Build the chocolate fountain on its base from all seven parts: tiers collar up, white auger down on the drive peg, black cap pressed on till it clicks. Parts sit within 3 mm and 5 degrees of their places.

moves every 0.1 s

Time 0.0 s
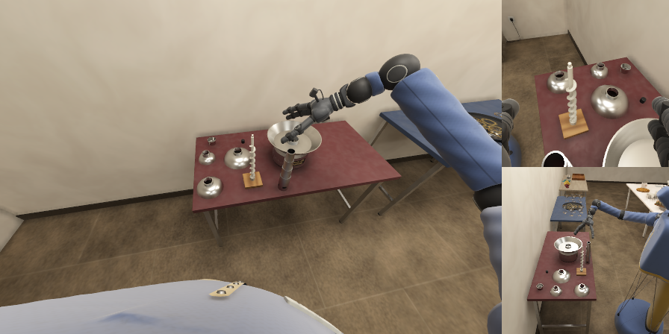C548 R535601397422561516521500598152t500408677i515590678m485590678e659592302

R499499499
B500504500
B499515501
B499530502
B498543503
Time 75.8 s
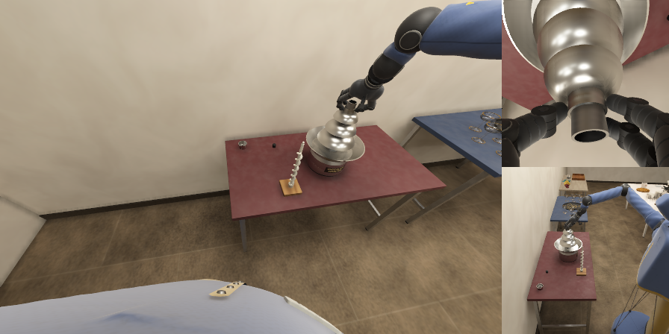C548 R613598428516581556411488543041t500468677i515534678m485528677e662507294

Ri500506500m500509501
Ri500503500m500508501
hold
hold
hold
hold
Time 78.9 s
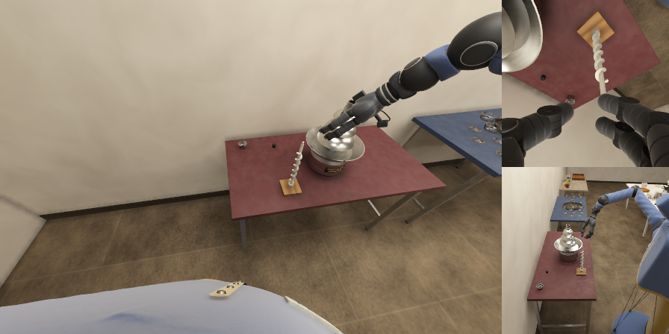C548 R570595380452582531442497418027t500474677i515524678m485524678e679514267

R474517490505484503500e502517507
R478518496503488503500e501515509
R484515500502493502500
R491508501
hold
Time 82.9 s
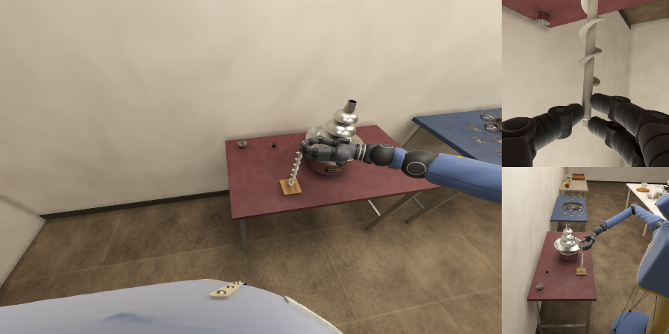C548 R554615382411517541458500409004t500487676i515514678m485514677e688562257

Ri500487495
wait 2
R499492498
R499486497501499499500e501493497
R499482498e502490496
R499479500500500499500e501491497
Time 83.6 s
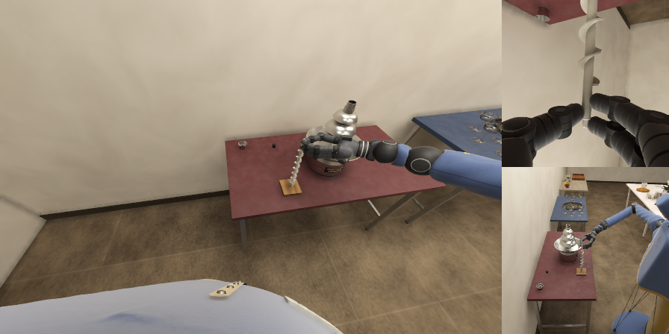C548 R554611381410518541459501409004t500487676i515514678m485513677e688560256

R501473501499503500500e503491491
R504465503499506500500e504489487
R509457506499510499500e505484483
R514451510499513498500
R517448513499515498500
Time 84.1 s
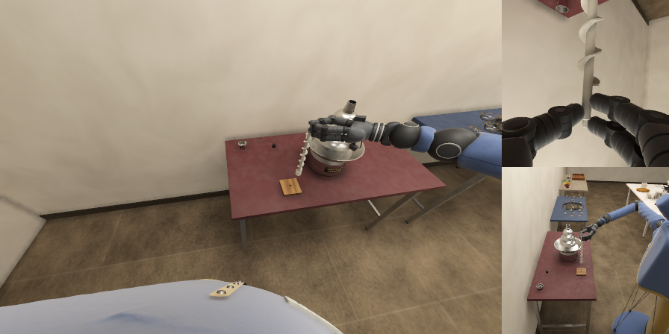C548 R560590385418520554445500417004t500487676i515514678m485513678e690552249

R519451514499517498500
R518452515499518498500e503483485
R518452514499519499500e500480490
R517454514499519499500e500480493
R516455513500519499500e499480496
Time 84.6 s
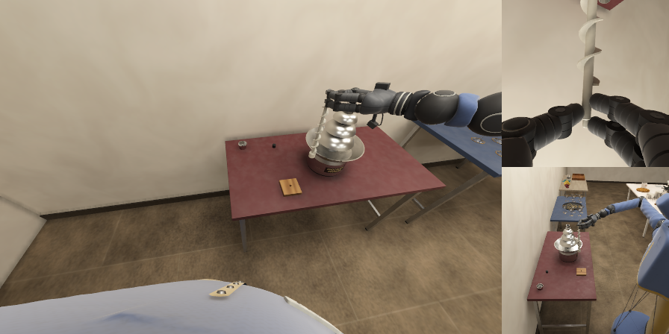C548 R571566394441523577421500439004t500487676i515514678m485513678e691543243

R515457513500520499500
R514458512500520499500
R514458512500520499500
R514458513500520499500
R513458513500520499500e489466520
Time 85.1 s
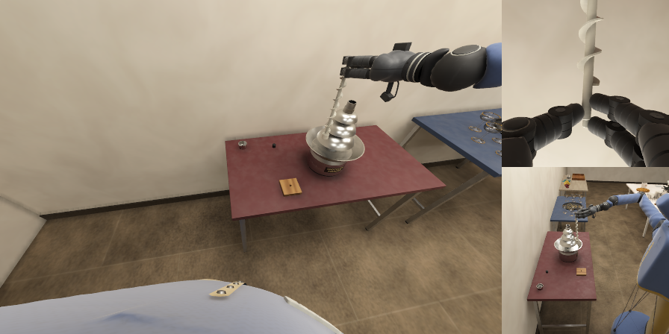C548 R580544401471523593405500470004t500487676i515514678m485513678e688530248

R514458514500520500500e487462521
R515457514501520500500e484460523
R516458515501520499500e480458527
R517457517501520499500e476455529
R519456519501520499500e473455530
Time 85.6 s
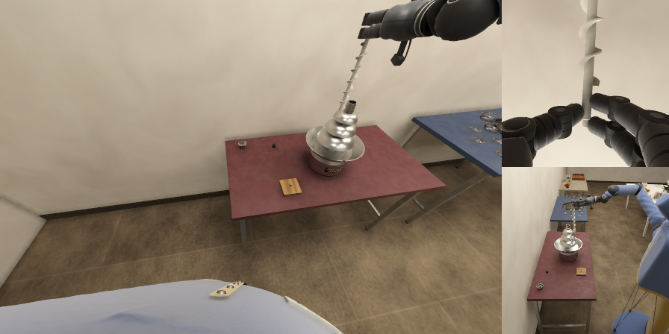C548 R591522410504521598400501504004t500487676i515514678m485513678e679508261

R523457521501519500500e472459528
R526461523501519500500e473465527
R530473525502517499500e478477524
R531486526502514499500e484489521
R526503522501511500500e491499518
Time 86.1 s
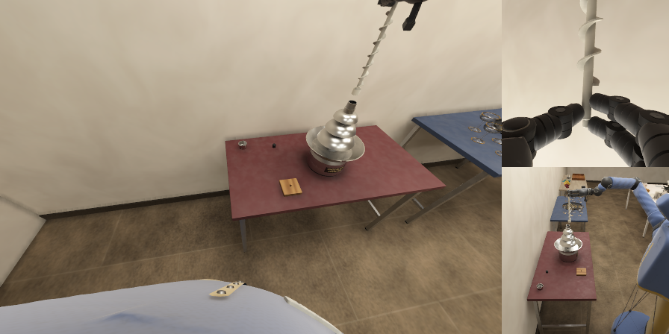C548 R606508421529518594404500529004t500487676i515514678m485513678e668493273

R518516516500508500500e495506516
R508519509500505499500e498508511
R501515502
hold
R498501498
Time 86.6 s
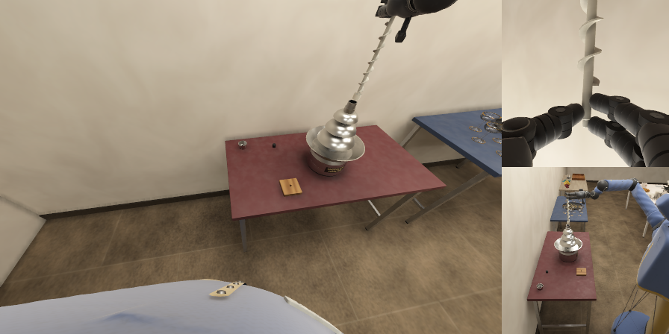C548 R611515425536518592407501537004t500487676i515514678m485513678e666494277

R498499499
hold
hold
hold
R498500499501500500500
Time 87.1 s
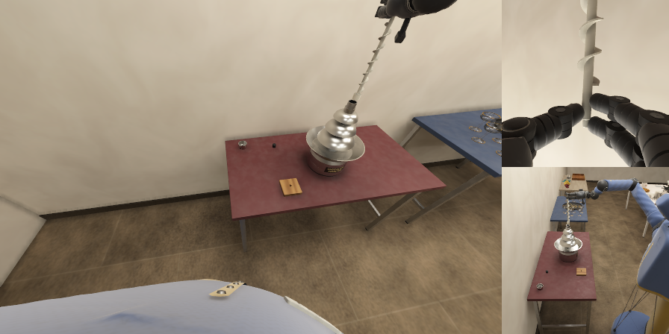C548 R611515425536518592407501537004t500487676i515514678m485513678e666494278

R498503499
R498504498502500500500
R497503498
hold
R498499499
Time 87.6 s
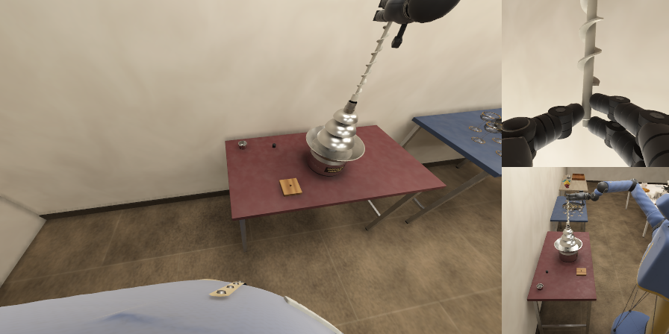C548 R611518425536516592407500537004t500487676i515514678m485513678e667496278

hold
hold
R497499499
R496499498
R496500498
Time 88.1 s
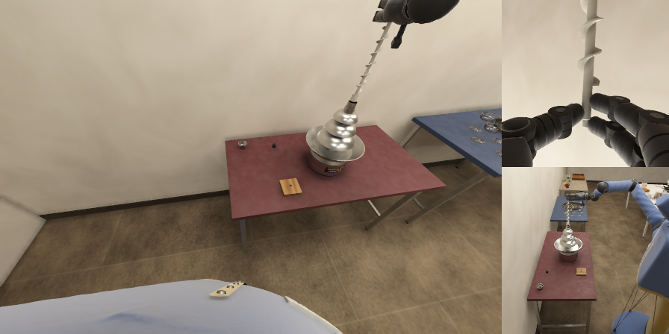C548 R611518425536516592407500537004t500487676i515514678m485513678e667496278

R497501499
R498503499
R498503499
R498503499
R498504499
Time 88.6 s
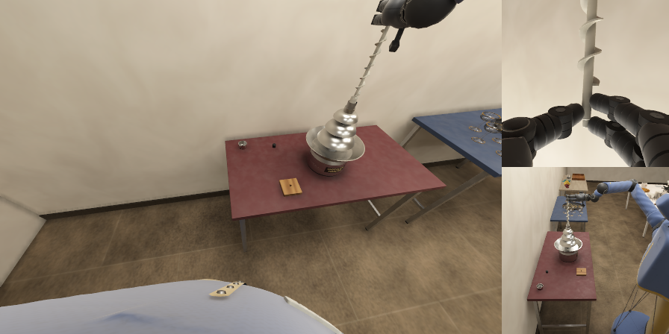C548 R610520425536516592407500537004t500487676i515514678m485513678e667497279

R498504499
R498504499
R498503498
R498504498
R497504499e503503498
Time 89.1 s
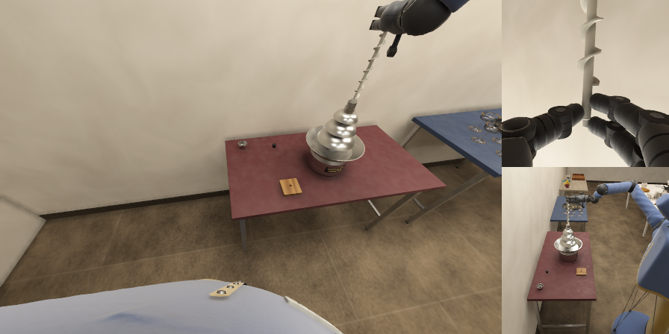C548 R611523425536516592407500537004t500487676i515514678m485513678e667499279

R497504499
R497503499
R498504499
R499504499
R499504499
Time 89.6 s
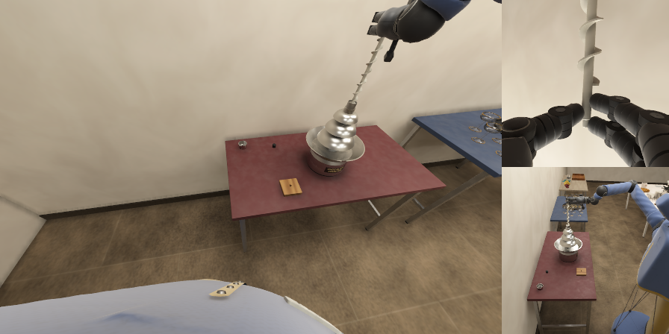C548 R610526425536516592407500537004t500487676i515514678m485513678e668500279

R498503499
hold
hold
hold
R498506498
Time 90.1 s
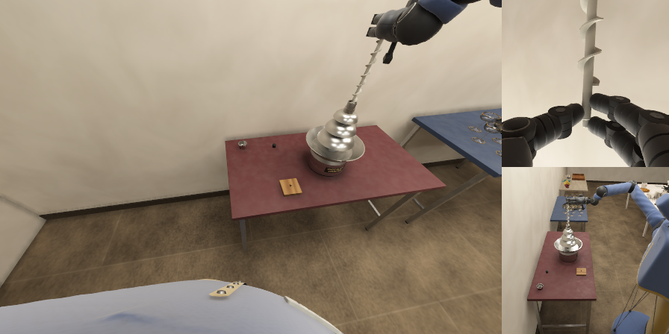C548 R610527425536516592407500537004t500487676i515514678m485513678e668500279

R499515499500500501500
R499524499e506514500
R498527499e506514500
R498528499e506516501
R498529499e507518501
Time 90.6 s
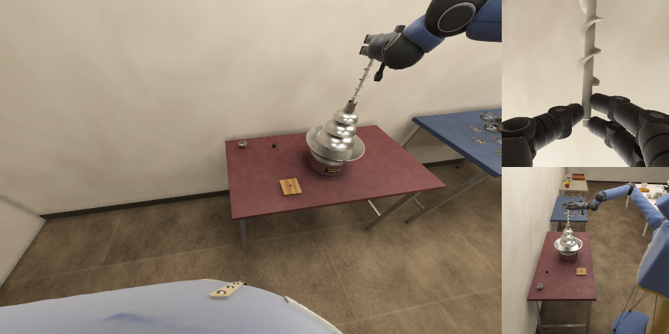C548 R611541425536516592407499537004t500487676i515514678m485513678e669506281

R498531498e507519501
R498534498e507520501
R498537499e507521501
R498538499e507521500
R498538499e507520499
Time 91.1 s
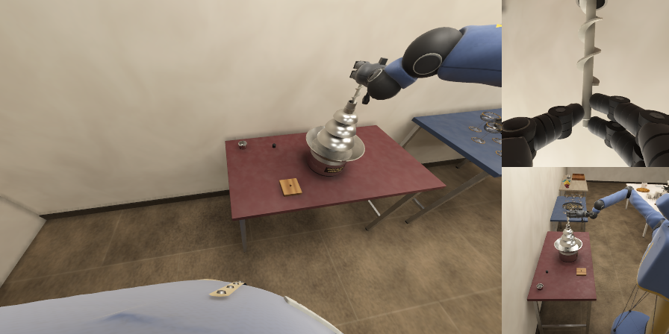C548 R611559425536516592407499537004t500487676i515514678m485513678e672515283

R498538498e506517499
R498537498e505514499
R497537498e503510501
R498530499
R498520499
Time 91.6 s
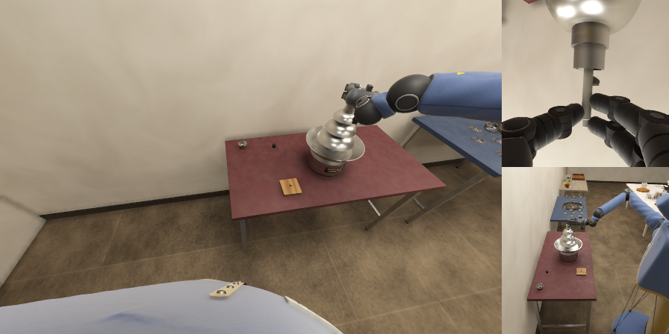C548 R611580425536516592407499537004t500487676i515514678m485513678e673521284

R498510499
hold
hold
hold
hold
R498500500
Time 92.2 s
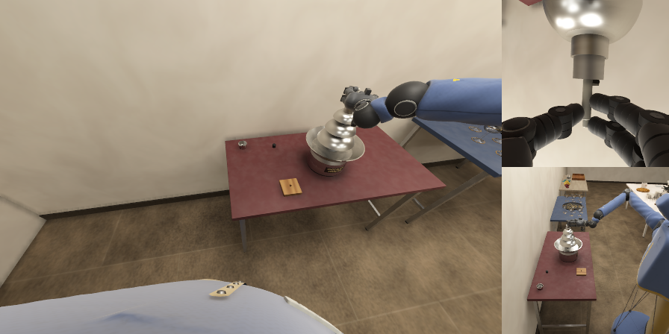C548 R611582425536516592407499537004t500487676i515514678m485513678e673522284

R497502500
R497504500
R498504499
R498504499t500515493i500487494m500487494
R498503499
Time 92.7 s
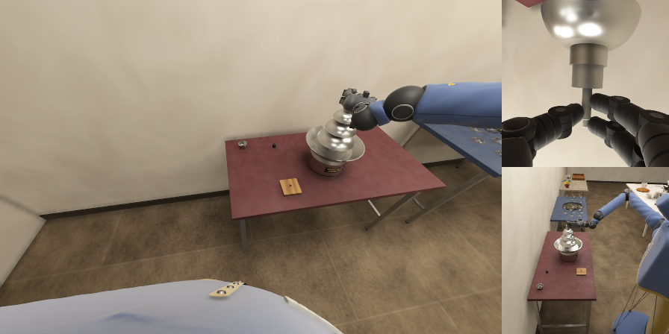C548 R611584425536516592407499537004t500487676i515514678m485513678e673522285

hold
R498499499
Re499496500
hold
hold
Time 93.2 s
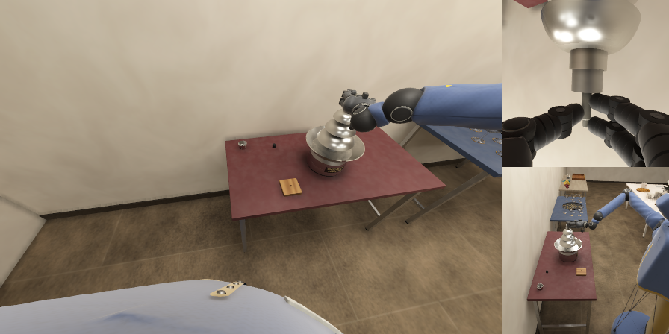C548 R611585425536516592407499537004t500487676i515514678m485513677e672521285

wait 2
Rt500508497i500494498m500494498
Rt500501500i500499500m500499500
Rt500498500i500501500m500501500
Rt500497500i500503500m500503500
Rt500497499i500504499m500504499
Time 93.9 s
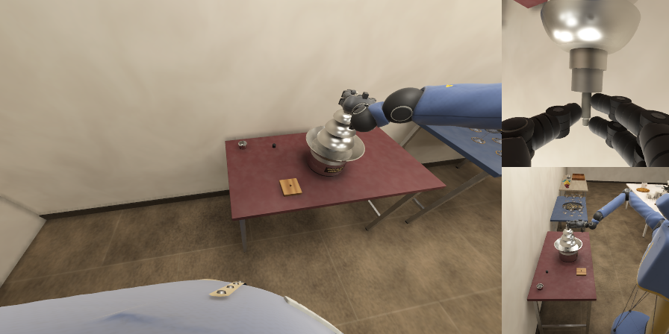C548 R611585425536517592407499537009t500484676i515516678m485515678e672521285

Rt500491500i500508500m500508500
hold
hold
hold
Rt500499500m500501500
hold
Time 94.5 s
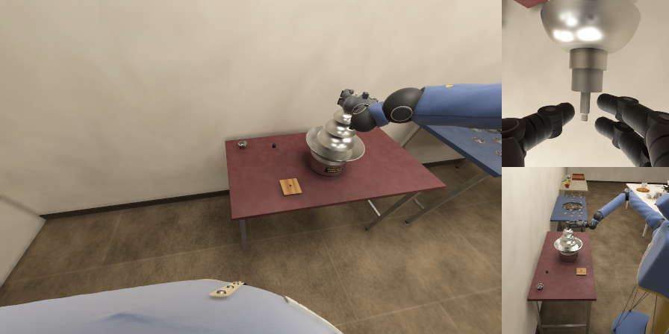C548 R611585425536516592407499537025t500476676i515523678m485523678e672521285

hold
hold
hold
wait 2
R496494493
R493489486
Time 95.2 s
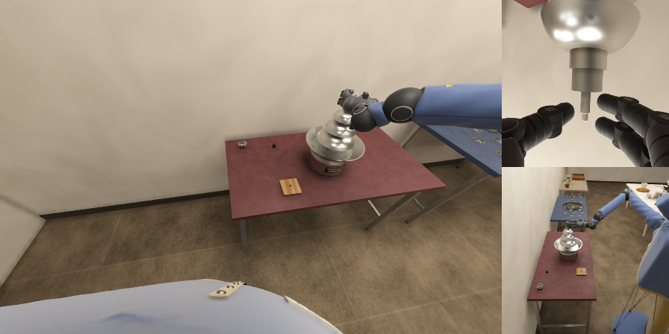C548 R610585424536516592407499537025t500475676i515523678m485523678e673521284

R488484479499500500500e506512493
R481484476498499500500t500496500i500504500m500505500
R472490479498499500500t500487500i500513500m500513500
R464500485497498500500t500479500i500521500m500521500e486515531
R456510493496497500500t500480500i500521500m500520500e473498543
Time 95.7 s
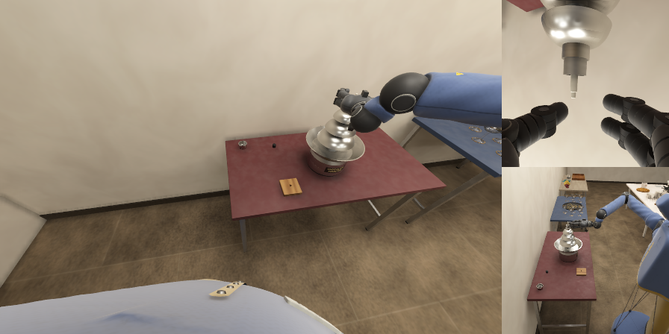C548 R599580414533520592406499534047t500464677i515534678m485534678e672529289

R452518501495497500500i500514500e467495546
R451525507493496500500e469503543
R454529511492496500500e473509536
R457530514493495500500e478510529
R457531515492494500500e481511524
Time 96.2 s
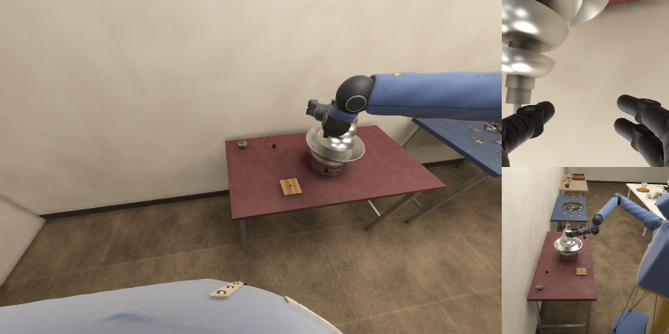C548 R577594418525530592403502526073t500451677i515547678m485547678e657530310

R457530515492493500500e487521519
R457530515491493500500e487521516
R458531516491493500500e485516515
R458530517491492501500e485512516
R458530516491492501500e484513516
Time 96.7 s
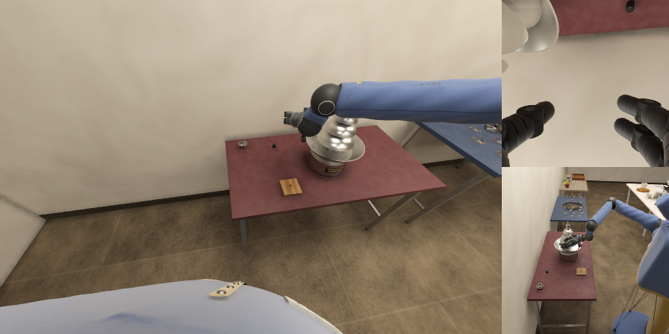C548 R555612428515544588401505514073t500451677i515547678m485547678e646538322

R458530516491492500500e481513516
R458530516491492500500e479512517
R459531516491492501500e479513518
R459531516491492501500e478514517
R458531516491491501500e477515518
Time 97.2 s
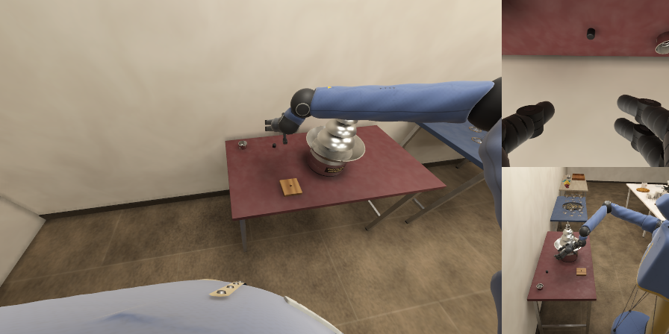C548 R534629436503558581400506500073t500451677i515547678m485547678e633545333

R458529517491492501500e473514518
R459530517491492501500
R459531516491493500500
R460531516492493500500
R459531516493493501500e467519516
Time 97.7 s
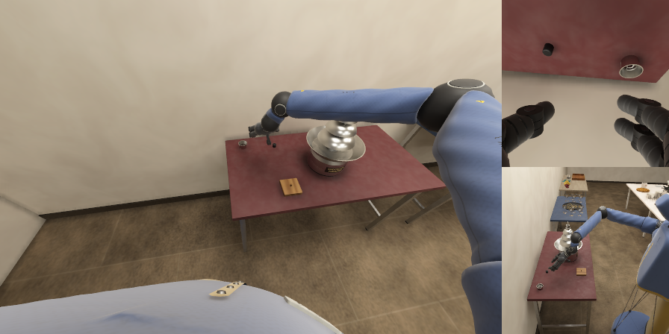C548 R512646445493571570401504486073t500451677i515547678m485547678e616553343

R460532517493494501500e464518516
R461532517494495500500e460521515
R462533518494495500500e460522514
R466537518495495501500e463526511
R472535518496496501500e465523509
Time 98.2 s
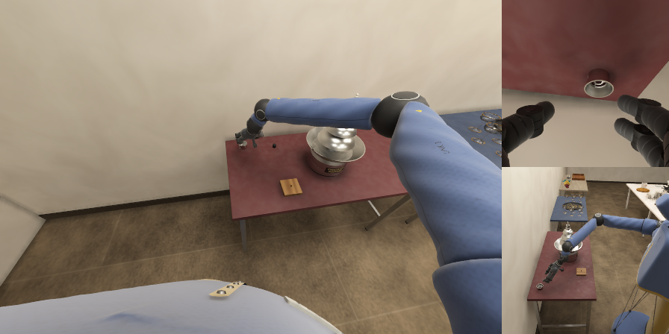C548 R494663454487578561403502477073t500451677i515547678m485547678e596563351

R482528516498497500500e472520506
R490521511e481518503
R497511507500500500500e491511501
R499504502
hold
